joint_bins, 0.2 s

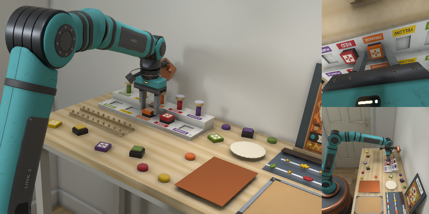R joints -10 18 90 -1 70 13, 821 130 839, 3 0 -100, 5 100 0, 50. Base. Camera -275 -630 1380, 78 51 -37, 56 -83 5

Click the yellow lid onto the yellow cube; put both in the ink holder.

127 126 126 128 130 127 116 128 128 128
